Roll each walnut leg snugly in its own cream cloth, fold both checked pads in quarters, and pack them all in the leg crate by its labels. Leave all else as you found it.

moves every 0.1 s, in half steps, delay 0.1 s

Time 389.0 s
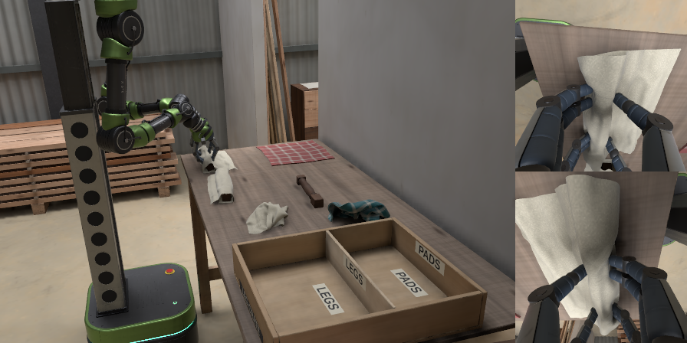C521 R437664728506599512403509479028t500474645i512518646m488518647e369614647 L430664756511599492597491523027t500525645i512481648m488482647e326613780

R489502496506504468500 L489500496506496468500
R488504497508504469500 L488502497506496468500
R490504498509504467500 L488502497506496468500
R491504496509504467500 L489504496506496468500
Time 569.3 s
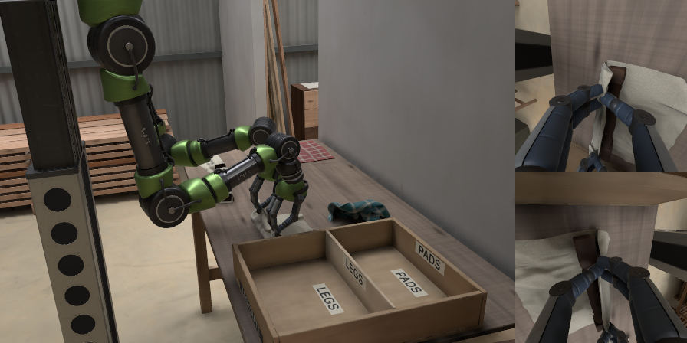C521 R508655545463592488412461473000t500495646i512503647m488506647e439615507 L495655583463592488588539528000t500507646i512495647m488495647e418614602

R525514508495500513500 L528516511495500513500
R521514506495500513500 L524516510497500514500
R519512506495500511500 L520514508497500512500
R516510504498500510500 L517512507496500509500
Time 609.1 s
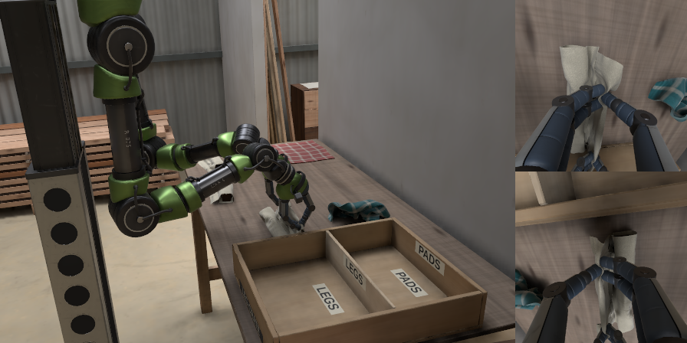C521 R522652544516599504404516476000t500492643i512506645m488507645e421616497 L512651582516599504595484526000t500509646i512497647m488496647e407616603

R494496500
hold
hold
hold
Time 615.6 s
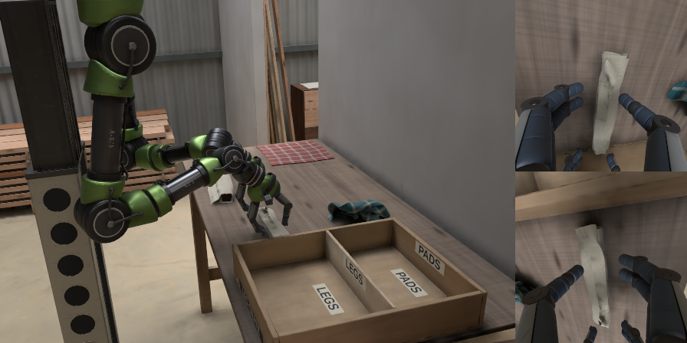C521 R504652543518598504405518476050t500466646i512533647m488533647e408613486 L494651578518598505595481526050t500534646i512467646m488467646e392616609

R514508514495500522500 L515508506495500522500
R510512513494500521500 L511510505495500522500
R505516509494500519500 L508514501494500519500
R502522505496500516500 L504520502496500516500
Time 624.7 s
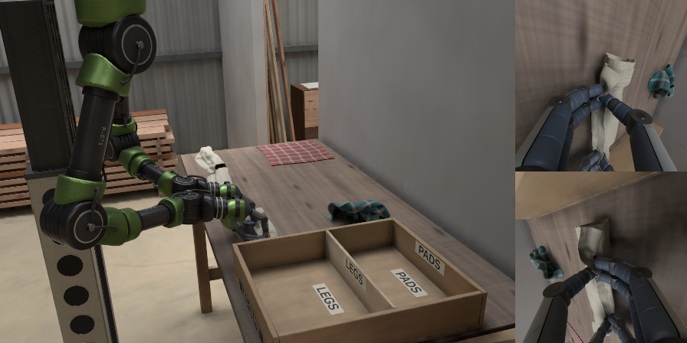C521 R496662544563576516427565481000t500490646i512500643m488503646e402605464 L488664576562576517574436520000t500505647i512493647m488495648e381613623

hold
hold
hold
R506516500500502506500 L504500502499500502500
R506514500499502508500 L504496500498500504500
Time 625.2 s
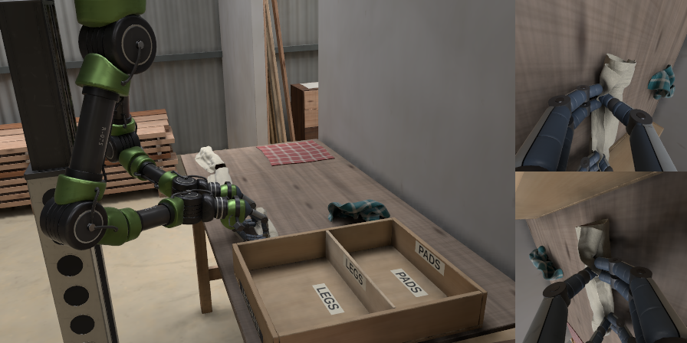C521 R496662544563576516427565481000t500489646i512500643m488502646e402605464 L488664576562576517574436520000t500505647i512493647m488495648e381613623

R509512499498502510500 L506494500500500506500
R509508499497502512500 L508490501499500508500
R511504500498502516500 L509486504497500512500
R512500498497502518500 L511482505497500514500
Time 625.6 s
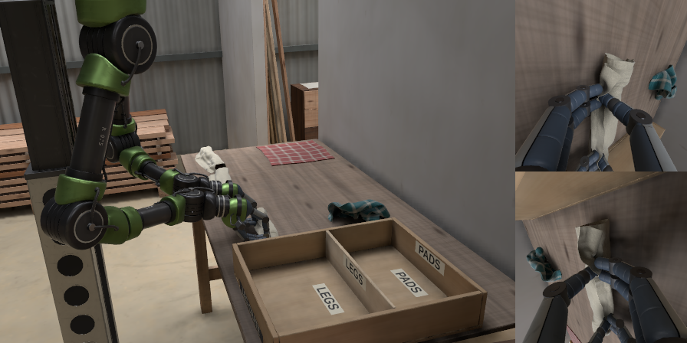C521 R497661544561578515424563481000t500490646i512500643m488502646e401606465 L489663576560578516576438521000t500505647i512493647m488495648e381613622

R515494500495502522500 L514478503495500517500
R517490500494502526500 L517476505493500523500
R521486502492500529500 L522474505493500527500
R524482504493500532500 L526472506492500529500
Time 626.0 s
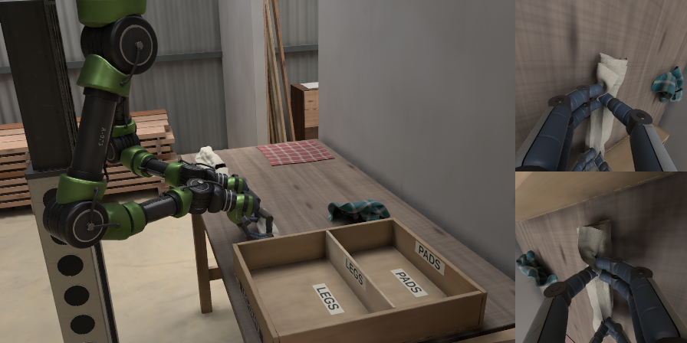C521 R498661544552585512418553480000t500490646i512502644m488503646e400607469 L490660577552584514581446522000t500505647i512493647m488495648e381614620

R526478506493500532500 L527472507492500529500
R526476506494500530500 L529474508492500529500
R525476508492498529500 L527474507492500529500
R525476508492498529500 L527474507492502529500
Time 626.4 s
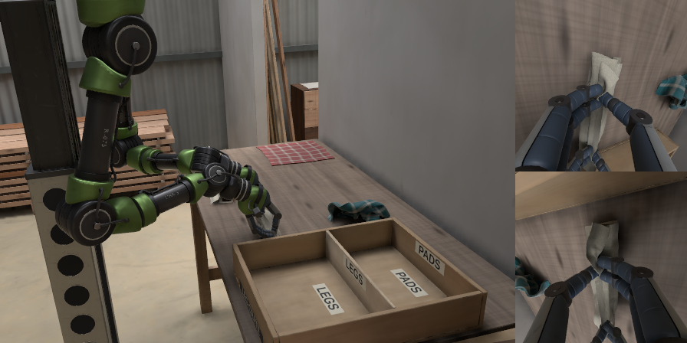C521 R502658544536593509409537479000t500492645i512504645m488504646e402610478 L495656578537592510589462524000t500505647i512493647m488495648e386615614

R525476508492498529500 L526472506491502529500
R525474508493500527500 L525472508491500527500
R525474508494500526500 L525474508494500526500
R523474507495500524500 L523474507495500524500
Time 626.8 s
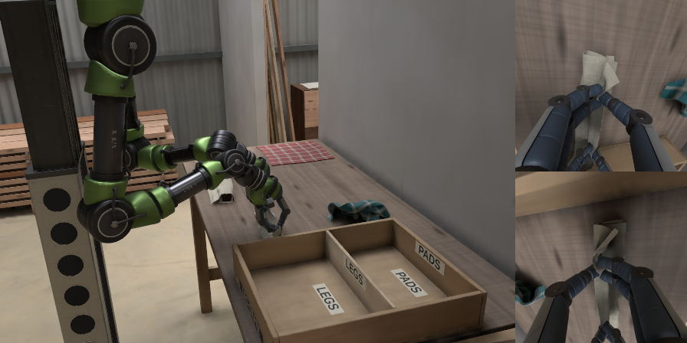C521 R506654545520598505405520477000t500492645i512504645m488504646e410614487 L499652579521598505594479526000t500505647i512493647m488495648e394616608

R519474506495500522500 L519474506495500522500
R516474504494500519500 L516474504494500519500
R510476502496500516500 L509476504497500514500
R506476500 L506478502498500510500
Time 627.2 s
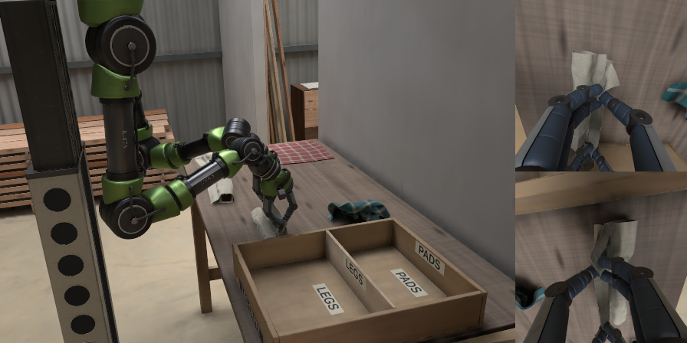C521 R510650546507600502403507477000t500492645i512504645m488504646e419616495 L503648580508600502596492526000t500505647i512493647m488495648e403616604

R502478501497500507500 L502480501498500506500
R500478500498500506500 L500480500498500506500
R500482500 L498482499
R500484500500500504500 L500484500498500504500
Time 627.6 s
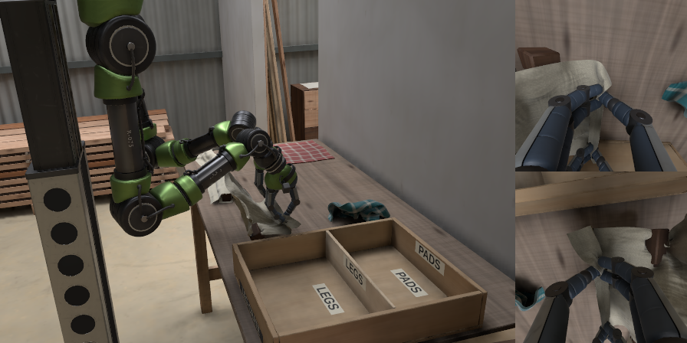C521 R511646546501600500403501476000t500492645i512504645m488504646e423616498 L503644580503600501597497526000t500505647i512493647m488495648e407615603

R499486502 L500486500
R499488502 L499490502499500502500
R498490499499500502500 L497492501499500502500
L497494501
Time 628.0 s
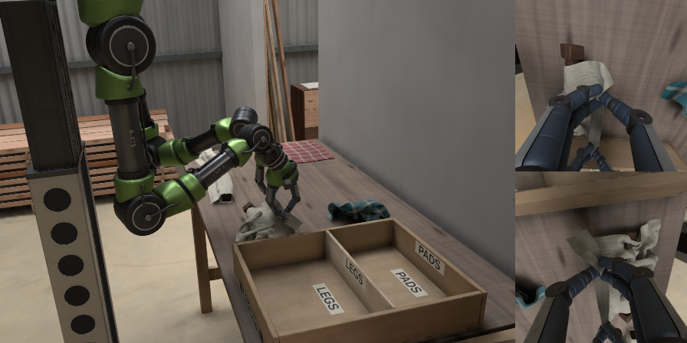C521 R511644547499600500403499476000t500492645i512504645m488504646e425616499 L504642580501600500597499526000t500505647i512493647m488495648e409615602

R498496499
hold
hold
hold
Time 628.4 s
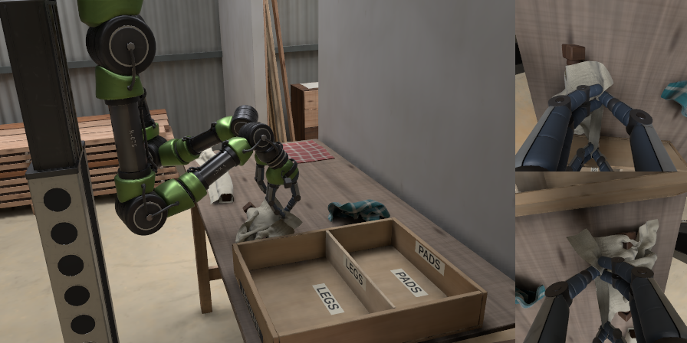C521 R511643547498600500403499476000t500492645i512504645m488504646e425616499 L504641581500600500597500526000t500505647i512493647m488495648e410615602

hold
L496498498
L494498498
hold
L494498500
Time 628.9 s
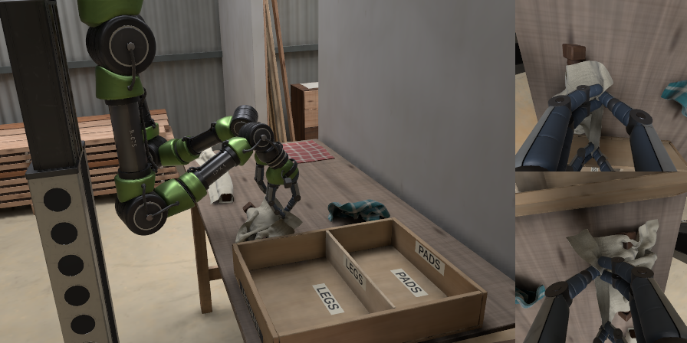C521 R511643547498600500403499476000t500492645i512504645m488504646e426616499 L503641580500600500597500526000t500505647i512493647m488495648e410615602

hold
hold
hold
R500500500 L498502499
R499504502 L500504500
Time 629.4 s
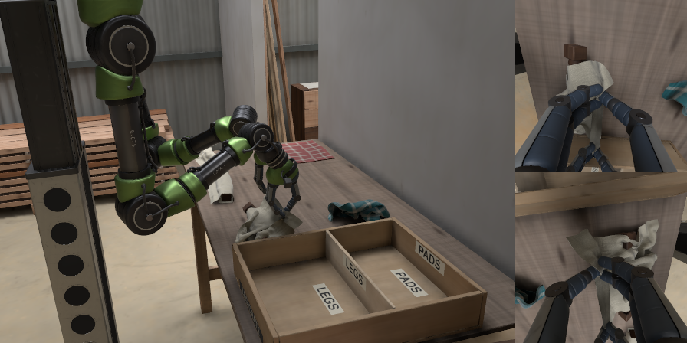C521 R511643547498600500403499476000t500492645i512504645m488504646e425616499 L503641580500600500597500526000t500505647i512493647m488495648e409615602

R499508502 L500510500
R499512502 L502514501
R502516501499498497500 L502520501
R504520502 L504522502
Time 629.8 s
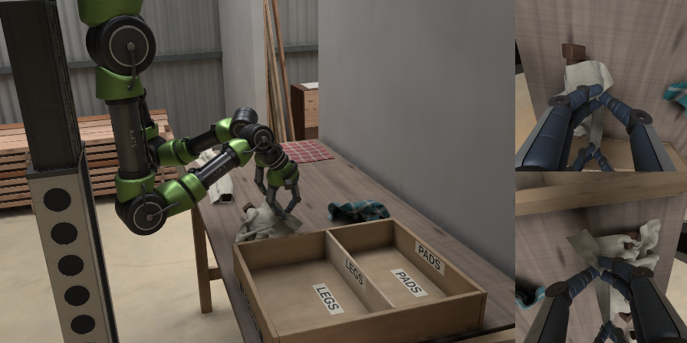C521 R511645547498600500403499476000t500492645i512504645m488504646e425616499 L503643580500600500597500526000t500505647i512493647m488495648e409615602

R504522502 L504524500
R505524504 L504526500
R506524502 L506526500499500502500
R507522503 L508526501
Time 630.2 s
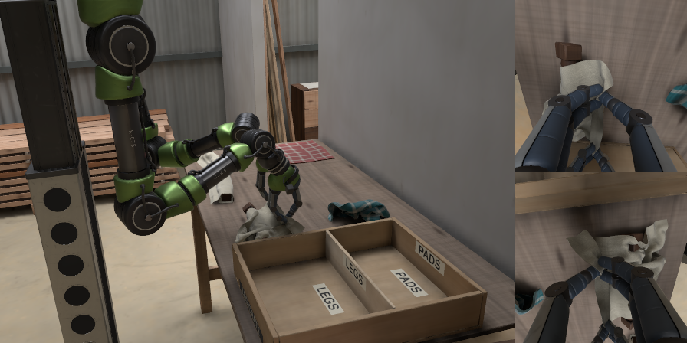C521 R512649547499600500403499476000t500492645i512504645m488504646e425616499 L504647580500600500597500526000t500505647i512493647m488495648e409615603

R510522502499500502500 L510526502
R510522502 L510526502499500502500
R510522502499500502500 L512524503
R510522502499500502500 L512524503499500502500
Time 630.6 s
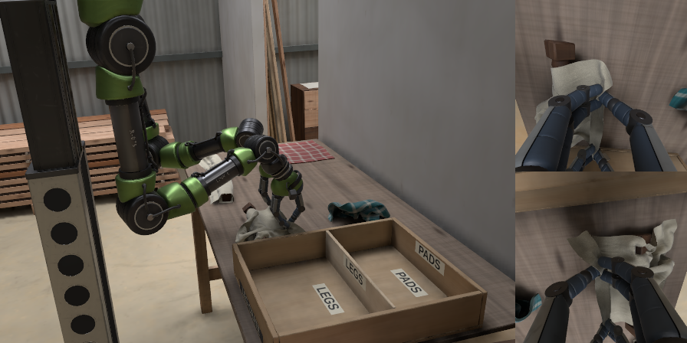C521 R514653548498600499403498476000t500492645i512504645m488504646e426616500 L506652581498600499597502526000t500505647i512493647m488495648e410615602

R510522502501500503500 L512524503499500502500
R510522502500500504500 L512524503498500504500
R512520503 L514524503
R511520505498500504500 L514524503498500504500
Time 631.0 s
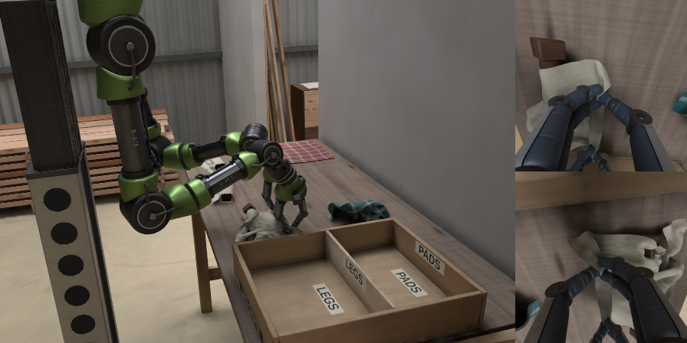C521 R516657548496600499403496476000t500492645i512504645m488504646e428616500 L508656581497600499596504526000t500505647i512493647m488495648e412615602

R511520505 L514524503
R511520505498500504500 L512522503500500504500
R510518502 L512518503
R508514501 L510514502
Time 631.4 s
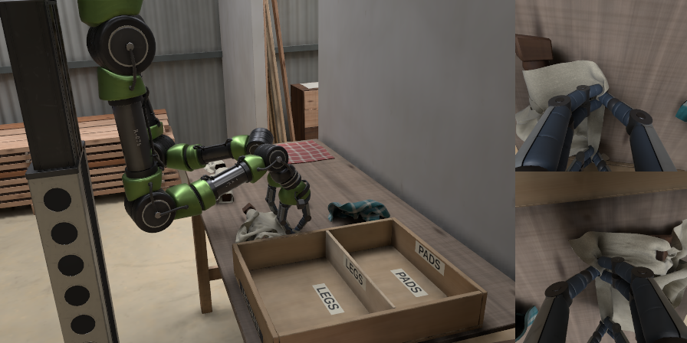C521 R518660549494600498403494476000t500492645i512504645m488504646e430616502 L511660582494600499596506526000t500505647i512493647m488495648e414614602

R506510502 L508512501499500502500
R504508502500500500500 L506508502
L502504501
hold
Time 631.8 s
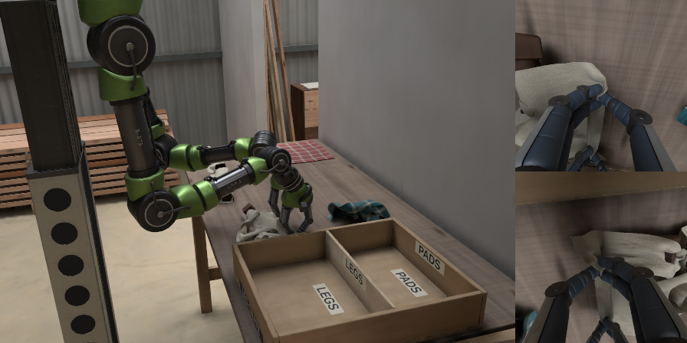C521 R520662549494600498403493476000t500492645i512504645m488504646e431616503 L513662582493600498596507526000t500505647i512493647m488495648e416614601

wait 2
R497494501 L498496499
R496490500 L497490501
R496482500 L496482500501500498500
R494476500501500498500 L492476499
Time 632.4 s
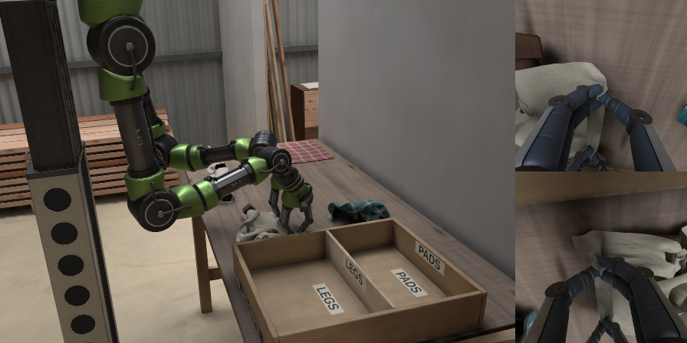C521 R520662549494600498403493476000t500492645i512504645m488504646e432616503 L513662582493600498596507526000t500505647i512493647m488495648e416614601

R490470498 L490470498502500496500
R486464497502500496500 L488464497502500496500
R484460496500500496500 L484462496502500496500
R484460496500500496500 L483460495502500496500
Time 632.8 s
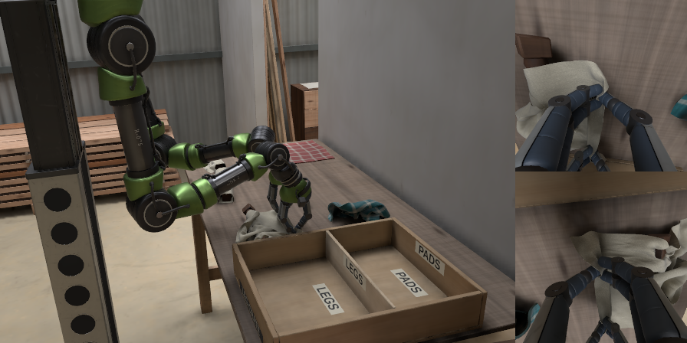C521 R518658549495600499403495476000t500492645i512504645m488504646e431616502 L512658582495600499596505526000t500505647i512493647m488495648e415614601

R481462494502500496500 L479462494500500496500
R479462494502500496500 L477462493500500496500
R475462492 L476462490
R476462490502500496500 L474462489502500496500
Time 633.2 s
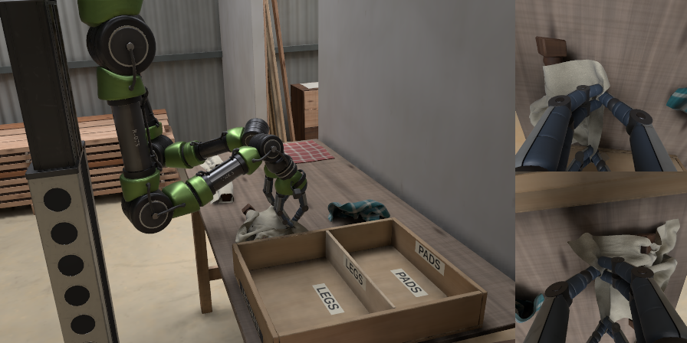C521 R516651548497600499403497476000t500492645i512504645m488504646e428616501 L509651581497600499596503526000t500505647i512493647m488495648e413615602

R472464489 L472464489
R470466488 L470466488
R470468488500500496500 L470468488502500496500
R470470488 L469470487
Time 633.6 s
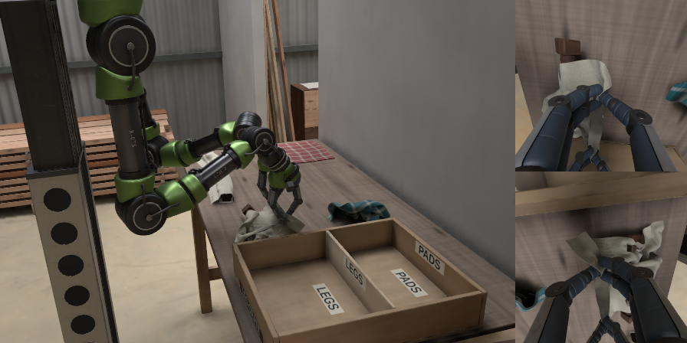C521 R512645546499600500403499476000t500492645i512504645m488504646e425616499 L505645579499600500597501526000t500505647i512493647m488495648e410615602

R469472487500500496500 L467472486502500496500
R467474486502500496500 L467474486502500496500
R466476484502500496500 L465476486502500496500
R466478484502500496500 L465478486502500496500
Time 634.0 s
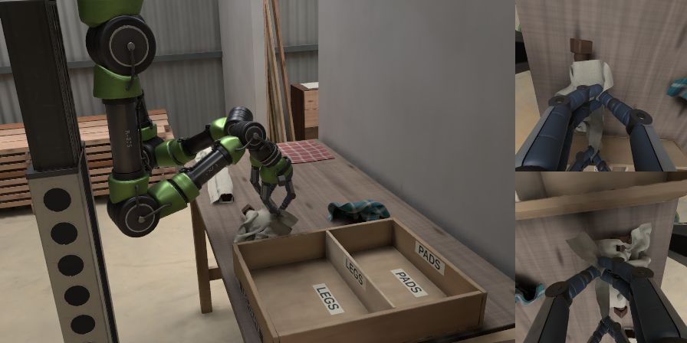C521 R507640544502600500403502476000t500492645i512504645m488504646e421616496 L500641577501600501596498526000t500505647i512493647m488495648e407615602

R469480485502500496500 L467482486500500496500
R472484489500500496500 L473484487500500496500
R478488491 L479488489
R483492493501500498500 L483492493501500498500
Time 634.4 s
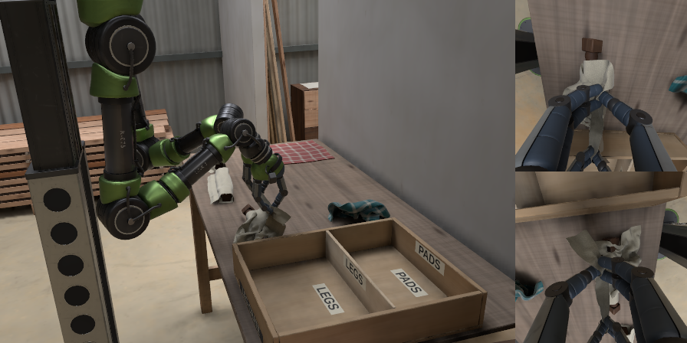C521 R502637541504600501403504476000t500492645i512504645m488504646e416615493 L494637574504600501596496526000t500505647i512493647m488495648e403616604

L489496495
R494496498
hold
L498498499
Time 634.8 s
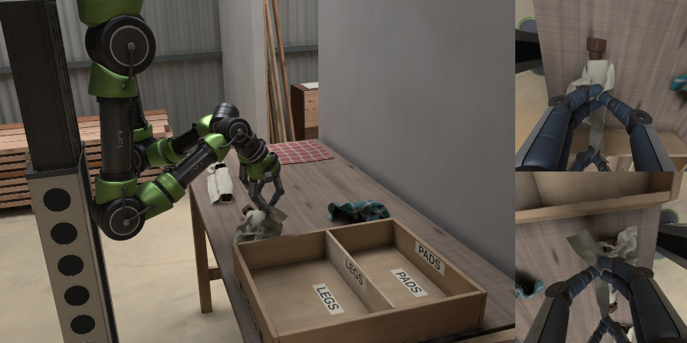C521 R500636541505600501403505476000t500492645i512504645m488504646e414615492 L493637573505600501596495526000t500505647i512493647m488495648e402616604

hold
hold
hold
hold
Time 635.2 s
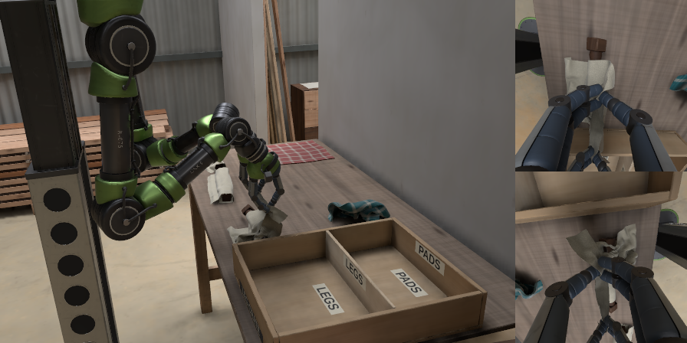C521 R500636541505600501403505476000t500492645i512504645m488504646e414615492 L493636573505600501596495526000t500505647i512493647m488495648e402616604

hold
hold
hold
hold
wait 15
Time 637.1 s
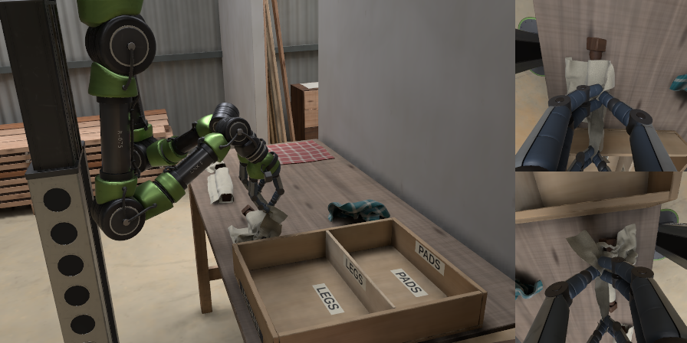C521 R500636541505600501403505476000t500492645i512504645m488504646e414615492 L493636573505600501596495526000t500505647i512493647m488495648e402616604

hold
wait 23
R496500498 L494500498
R497500497 L490500494501500498500
R497500492 L482502486
